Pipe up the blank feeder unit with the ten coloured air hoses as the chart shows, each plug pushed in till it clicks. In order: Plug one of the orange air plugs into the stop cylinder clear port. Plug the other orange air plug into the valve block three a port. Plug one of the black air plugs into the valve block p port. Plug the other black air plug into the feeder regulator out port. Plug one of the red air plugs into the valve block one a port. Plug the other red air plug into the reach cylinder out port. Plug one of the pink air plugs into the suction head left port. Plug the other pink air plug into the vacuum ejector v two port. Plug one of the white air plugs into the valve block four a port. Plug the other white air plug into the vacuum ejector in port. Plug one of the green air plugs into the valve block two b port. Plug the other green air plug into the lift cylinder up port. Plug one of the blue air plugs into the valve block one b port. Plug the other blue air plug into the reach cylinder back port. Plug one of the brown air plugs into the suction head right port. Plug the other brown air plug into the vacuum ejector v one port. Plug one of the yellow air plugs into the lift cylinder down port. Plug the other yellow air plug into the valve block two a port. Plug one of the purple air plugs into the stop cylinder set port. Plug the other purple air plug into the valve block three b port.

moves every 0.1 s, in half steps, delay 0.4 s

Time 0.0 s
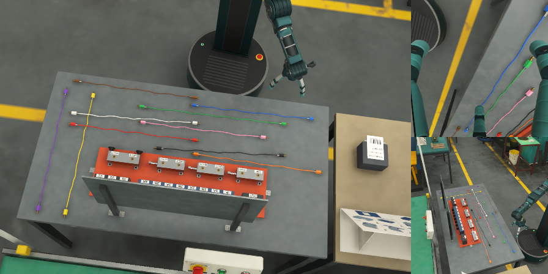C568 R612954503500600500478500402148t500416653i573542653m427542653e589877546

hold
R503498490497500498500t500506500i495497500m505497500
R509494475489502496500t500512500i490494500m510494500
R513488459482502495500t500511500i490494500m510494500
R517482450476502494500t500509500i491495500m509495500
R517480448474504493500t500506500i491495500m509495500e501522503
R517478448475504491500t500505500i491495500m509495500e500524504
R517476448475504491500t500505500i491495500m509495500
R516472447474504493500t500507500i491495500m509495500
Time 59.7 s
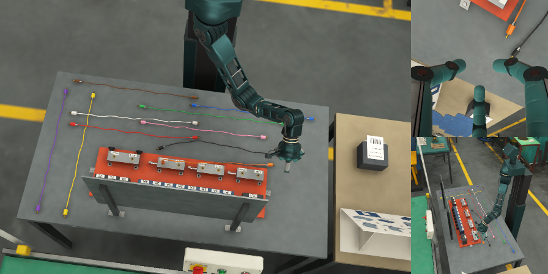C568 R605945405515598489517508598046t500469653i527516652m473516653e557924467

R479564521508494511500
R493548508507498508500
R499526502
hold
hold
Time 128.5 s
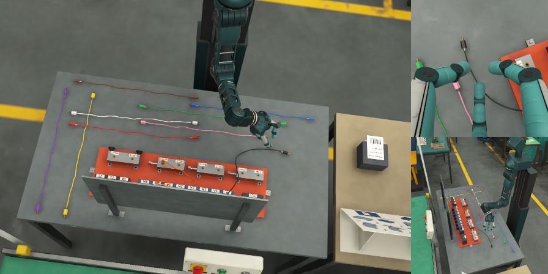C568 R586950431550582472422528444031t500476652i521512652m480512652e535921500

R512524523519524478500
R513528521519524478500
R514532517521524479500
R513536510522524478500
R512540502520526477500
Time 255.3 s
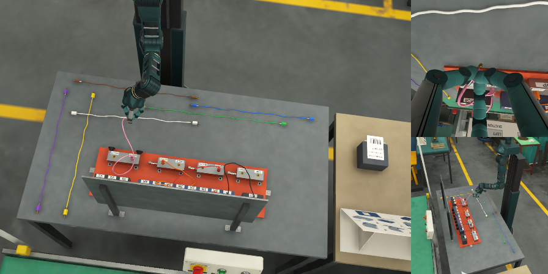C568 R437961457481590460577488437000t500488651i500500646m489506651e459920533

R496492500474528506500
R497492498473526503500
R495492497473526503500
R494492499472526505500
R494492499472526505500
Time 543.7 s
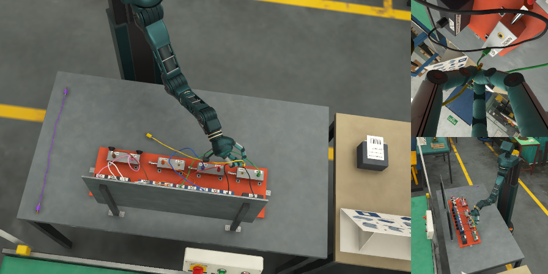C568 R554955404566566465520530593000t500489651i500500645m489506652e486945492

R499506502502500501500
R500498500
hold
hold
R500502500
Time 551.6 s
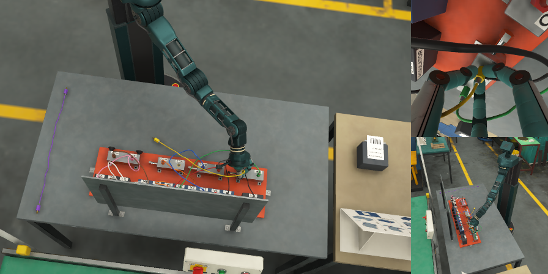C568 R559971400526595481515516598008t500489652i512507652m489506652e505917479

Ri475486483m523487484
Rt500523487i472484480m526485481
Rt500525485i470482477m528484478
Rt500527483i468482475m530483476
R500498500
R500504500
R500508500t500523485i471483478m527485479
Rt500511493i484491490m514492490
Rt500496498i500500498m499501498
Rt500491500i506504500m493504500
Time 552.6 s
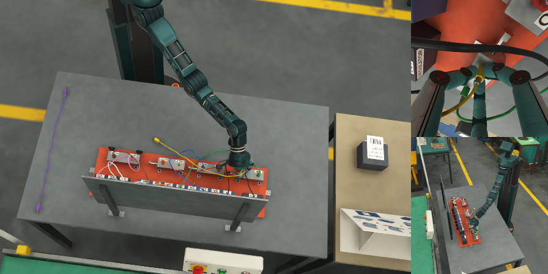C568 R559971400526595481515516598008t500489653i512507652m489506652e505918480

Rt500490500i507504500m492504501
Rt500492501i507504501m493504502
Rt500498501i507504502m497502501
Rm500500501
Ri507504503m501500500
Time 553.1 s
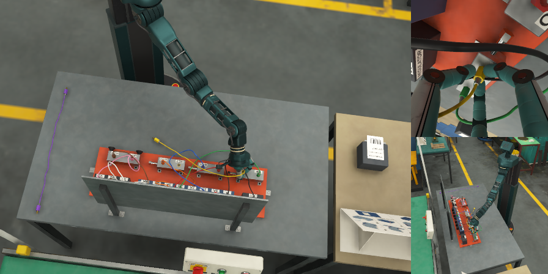C568 R560972400526594480515516597017t500483652i514508651m486508651e505918480

Rt500501500
Ri507504504
hold
Ri507504504
Ri508504504
hold
R496498503t500497499i511506503m498501500
R492482507t500496499i512507503
R484460512m498501500
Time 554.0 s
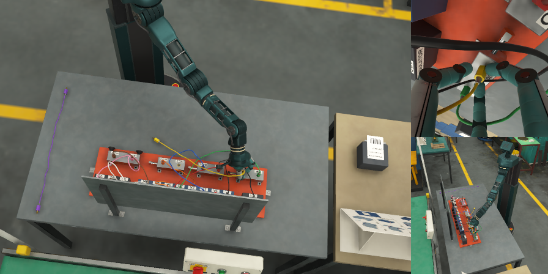C568 R560971400526594480515516597024t500479653i517510652m482510652e505918479

R478438520i502501500
R469424531i495497498
R461420542t500499501i493496498
R457424549503496506500
R456430554507492516500t500500501
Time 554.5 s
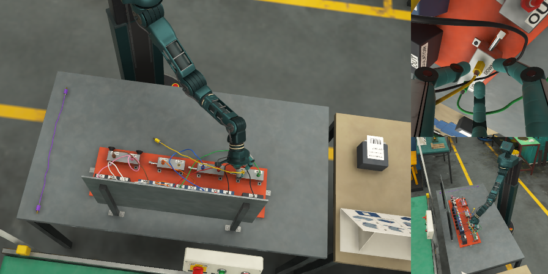C568 R557964403526594480516516597036t500476652i527516655m480511652e503923482

R456434558510490524500t500501500
R454436562511488529500
R456440563513488530500t500501500
R457446561512490527500
R461456554511492522500
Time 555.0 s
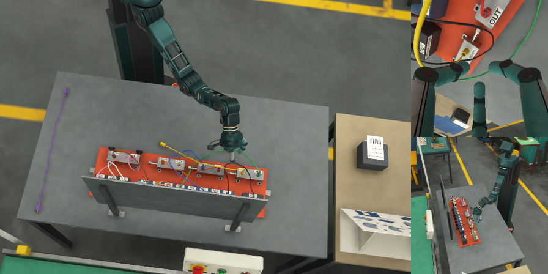C568 R546944416518597484510514598031t500475653i521512653m480512652e501928484

R467464543507494513500
R477476529505498507500
R490490513503500504500
R498496503
hold
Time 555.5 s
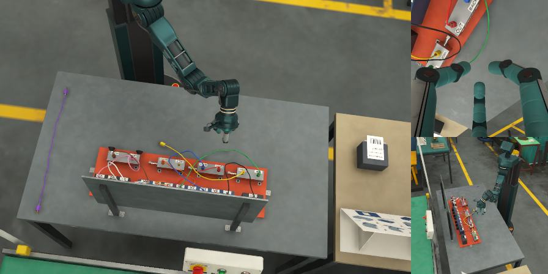C568 R534931431500600493499507600031t500476653i521512653m480512652e505925485

hold
R500496500
R500486500e500486500
R500472500e500472500
R500460500e500460500
R500450500e502452497
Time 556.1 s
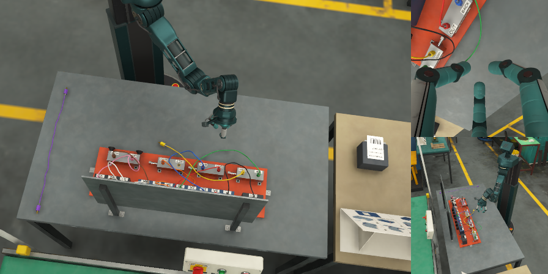C568 R533930433498600494499506600031t500476653i521512653m480512652e505924485

R500448500e502452497
R500456500e501456498
R500460500e500460500
R500460500e500460500
R500460500e500460500
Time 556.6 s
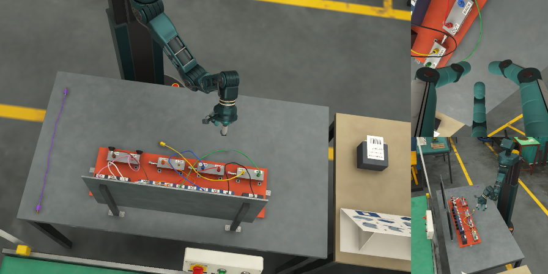C568 R533921433498600494499506600031t500476653i521512653m480512652e506916484

R500462500e500460500
R500462500e500460500
R500460500e500460500
R500460500e500460500
R500466500e499464502
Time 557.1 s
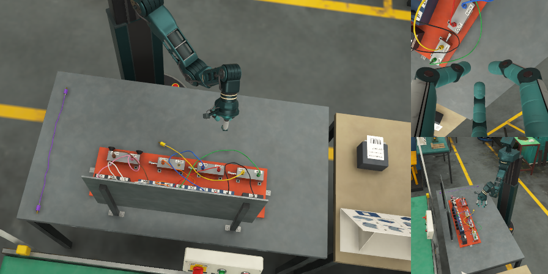C568 R533909433498600494499506600031t500476653i521512653m480512652e506903484

R500478500e495474504
hold
hold
hold
R500498500
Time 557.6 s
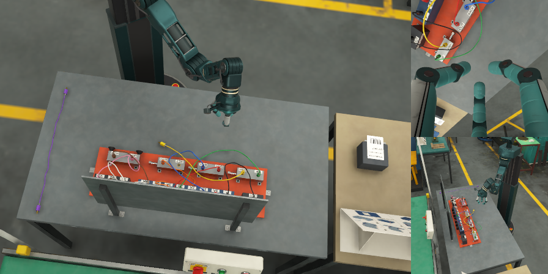C568 R533899433498600494499506600031t500476653i521512653m480512652e506893485

hold
B500500497
B500500488
B500500472
R497500498 B500500456
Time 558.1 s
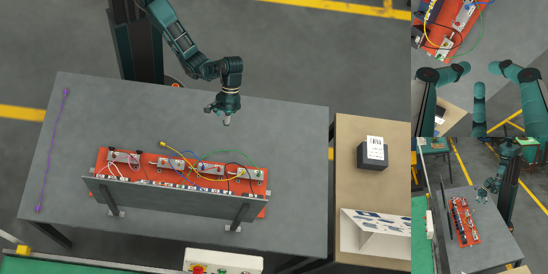C568 R533899433498600494499506600031t500476653i521512653m480512652e505893485

B500500443
R495500497 B500500434
B500500430
B500500430
B500500435
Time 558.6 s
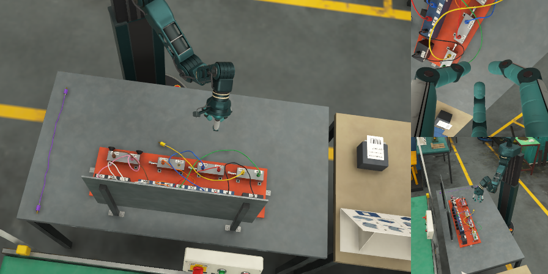C568 R521899425497600494509506599031t500476653i521512653m480512652e500893481

B500500443
B500500456
B500500471
B501500486
R504498500 B509500488
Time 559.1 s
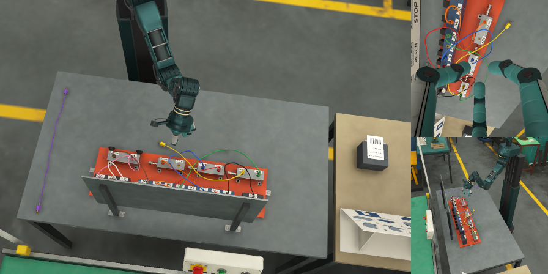C568 R483899410496600495535506594031t500476653i521512653m480512652e476893469

B523500475
B536499459
B542498451
R493508484 B539498456
B526499471
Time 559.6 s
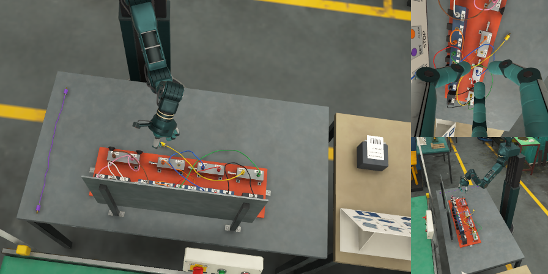C568 R471898405495600494543507590031t500476653i521512653m480512652e469893462

R500494512
R510488524
hold
hold
hold
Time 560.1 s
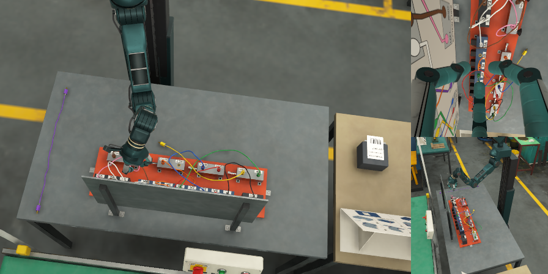C568 R449900382495600497554505584031t500476653i521512653m480512652e456893444

hold
hold
hold
hold
R502496508
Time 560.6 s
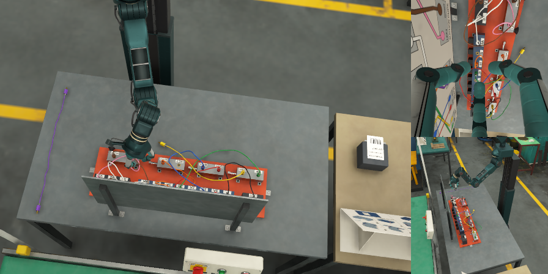C568 R452899387495600496554506584031t500476653i521512653m480512652e457893445

R503506504502500501500
R511524509505498503500
R523540524509496505500
R537552544511494509500
R549562557516490513500
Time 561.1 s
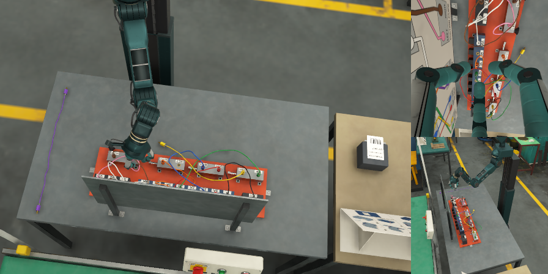C568 R452899387495600496554506584031t500476653i521512653m480512652e457893445

R553572561521488516500
R551576560523488517500
R552578559525486516500
R552578559527486517500
R553576561528486520500
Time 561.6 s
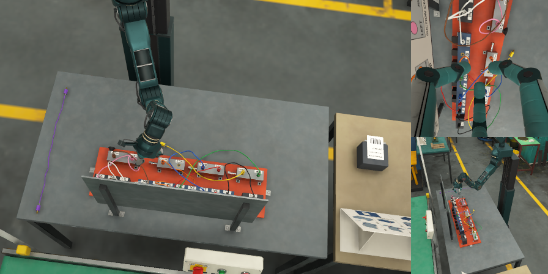C568 R462914399485599508547500588031t500476653i521512653m480512652e464903454

R554576564526484519500
R554578564526484519500
R549580559526486519500
R544582557524486518500
R537588553524488515500
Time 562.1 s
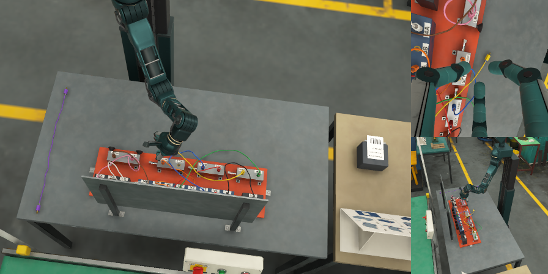C568 R475934416466590527536486592031t500476653i521512653m480512652e472911467

R520596546524488515500
R501598535520490513500
R484594528516490509500
R477580521510494506500
R478558515505496503500
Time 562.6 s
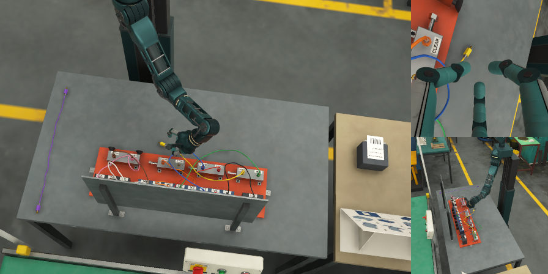C568 R485954430449576540529471591031t500476653i521512653m480512652e478913473

R485536510
R493516505
hold
R500500500
hold
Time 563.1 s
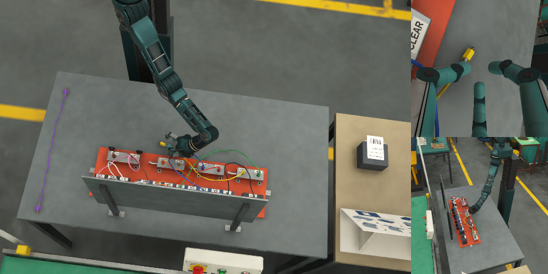C568 R480975436440567545526463589031t500476653i521512653m480512652e478914475

hold
R489500499499494497500
R480500498497486494500
R473502499494482490500
R472506501494480490500
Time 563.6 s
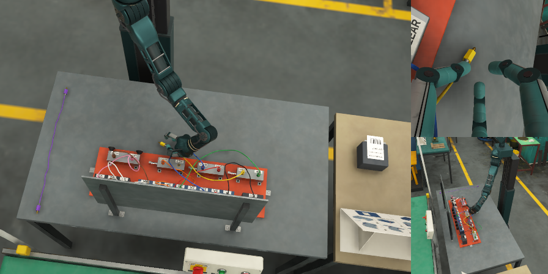C568 R480976437441567545526463589031t500476653i521512653m480512652e478915476

R476514503495486493500
R482522504
R489522503500498500500
R494518503
hold
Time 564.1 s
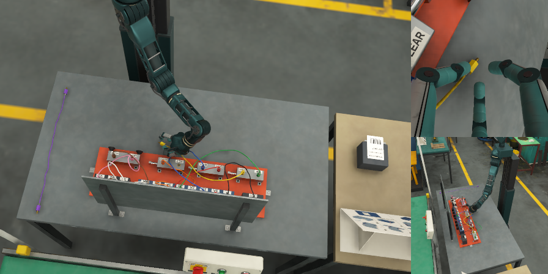C568 R474977436440573534511465593031t500476653i521512653m480512652e470922483

hold
hold
Rt500506500i495497500m504498500
hold
Rt500506500i495497500m504498500
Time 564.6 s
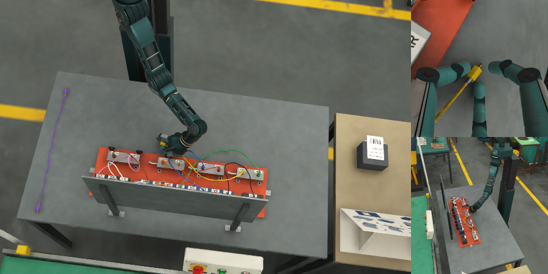C568 R472981437440573533509466594031t500476653i521512653m480512652e468924486

Rt500506500i495497500m504497500
Rt500506500i495497500m504497500
Rt500506500i495497500m505497500
Rt500502499i498499499m502499499
Rt500508495i490494493m511493493
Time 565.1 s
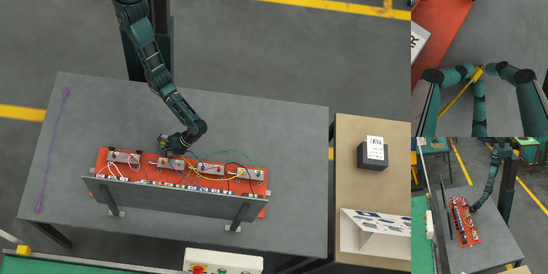C568 R472981437440573532509466594018t500483653i515509653m484509653e468924486

Rt500516490i481489487m521488486
Rt500521487i476486482m526485481
Rt500513493i489494492m519489488
Rt500508496i497498498m512493493
Rt500511494i494497496m515491490
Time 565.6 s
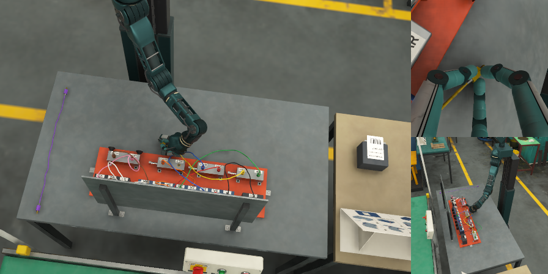C568 R472981437440573532509466594006t500489651i507504649m488507652e468924486

Rt500509496i497498498m512493492
hold
R503490499
R513472498
R526450498497498498500
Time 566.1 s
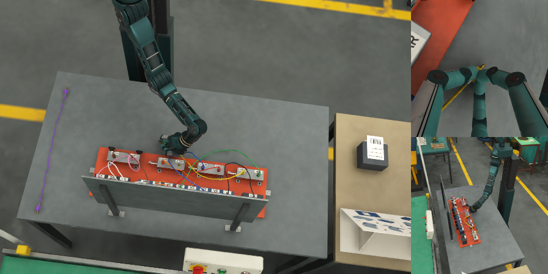C568 R472981437440573532509466594001t500489651i502501647m488507652e468924486

R538430501493496496500
R549418507489492491500t500510494i495497496m514492491
R558410511484488487500t500513493i492495494m517490489
R562408516479484484500t500515491i489494492m520488486
R565410518476482482500t500517490i487492490m523487484
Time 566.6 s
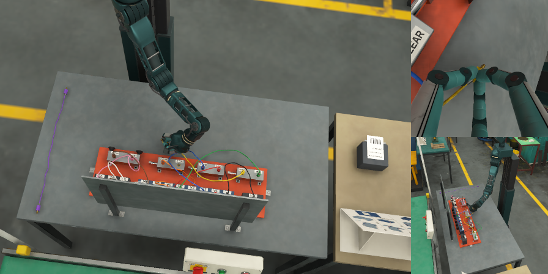C568 R477972436441575529507468595001t500489651i502501647m488507652e470923486

R567414519477484480500t500519488i485491487m525485481
R567416519480486482500t500522486i483490485m528484478
R559426517483488486500
R550442514489490491500
R532464509493494496500
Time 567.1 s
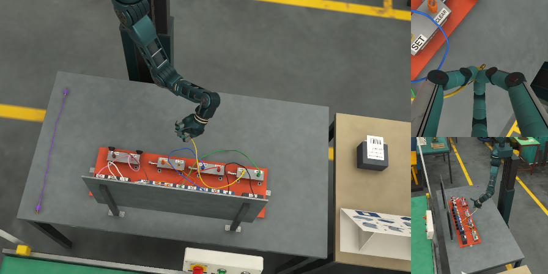C568 R494948440452587506490488599000t500490651i501501646m488507652e474924492

R514484503t500516490i489494491m522487484
R502496501t500515492i491495493m520489486
hold
hold
hold
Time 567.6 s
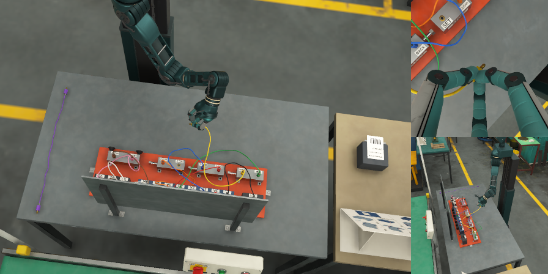C568 R506935442459591493482499598000t500490651i501501646m489507652e481921493

hold
R500502500
R500508500e500508500
R500522500e500522500
R500536500e500536500
R500548500e496544503
R500550500e495546502
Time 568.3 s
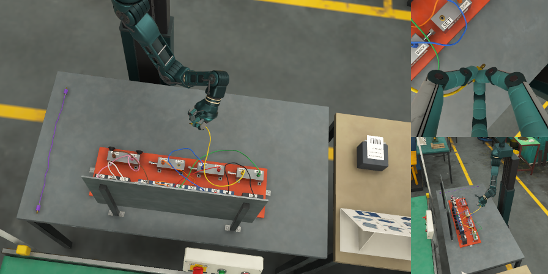C568 R505935442458591493482499598000t500489651i501501646m488507652e481921493

R500548500e496544503
R500542500e497542501
R500538500e500540500
R500538500e500542500
R500540500t500510495i496498497m514492491e500542500
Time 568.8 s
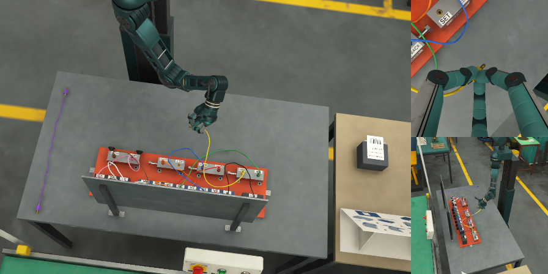C568 R505945442458591493482499598000t500489651i501501646m488507652e480930493

R500540500t500509495i498499498m512493492e500542500
R500538500e501542498
R500528500i497498498e505538496
R500514500e504522497
hold
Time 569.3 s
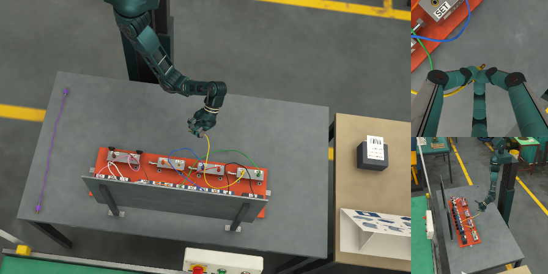C568 R505958442459591493482499598001t500489651i502501646m488507652e480943493

hold
hold
hold
R504486493
R508468486499502497500
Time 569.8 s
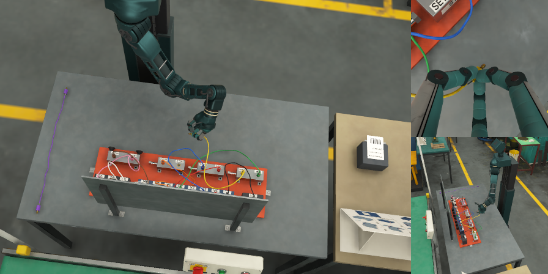C568 R506962442459591493482499598001t500489651i502501647m488507652e481948493

R509454475493508492500
R509450468489516487500
R508452461485522482500
R505458455481524480500
R501466453479524479500
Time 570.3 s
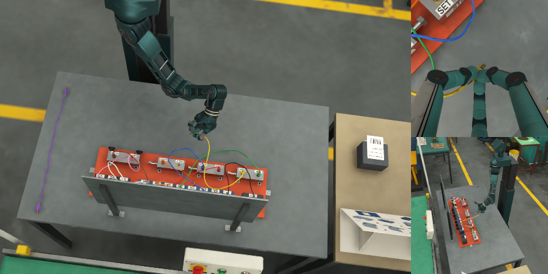C568 R507957440461592493484501599001t500489651i502501647m488507652e484946490

R499472452480526478500
R501478453482526479500
R498482453481526480500
R497486452479524479500
R496488454480524478500
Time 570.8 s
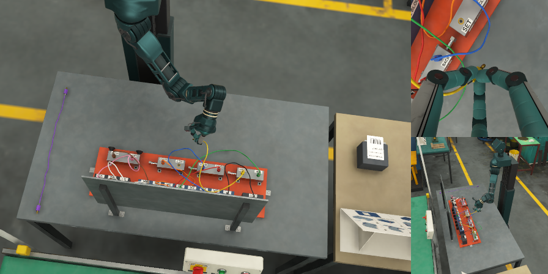C568 R509946428476596484508518598001t500489651i502501647m488507652e487941483

R496490454480526478500
R496494454479526479500
R497494455479524479500
R496494454482524479500
R496496454482526479500
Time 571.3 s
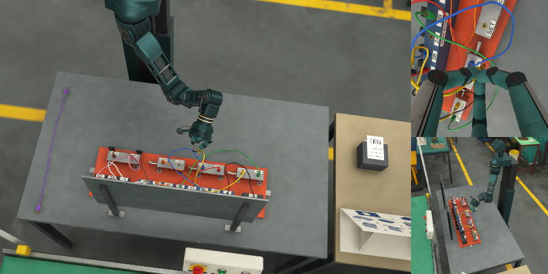C568 R508943416489596473533529590001t500489651i502501647m488507652e486939479

R496496454480526478500
R496498454479526479500
R495498451479524479500
R494502449480524478500
R497508448480526478500
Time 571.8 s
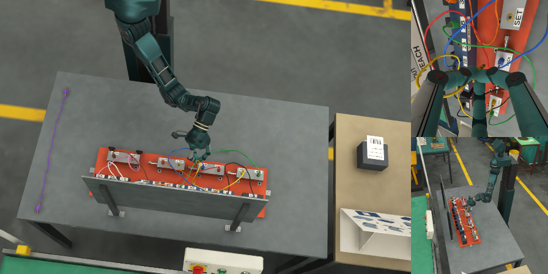C568 R508941403499591458559534573001t500489651i502501647m488507652e484939476

R496522450482526479500
R497534452481524480500
R497548464483522481500
R497556476485518485500
R498552487493510492500t500509496
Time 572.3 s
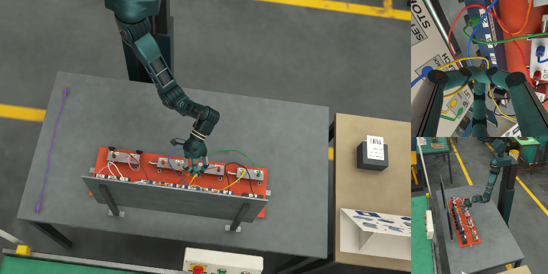C568 R507943388505580441582531548001t500489651i502501647m488507652e482938472

R498542495
R499524497
hold
hold
hold
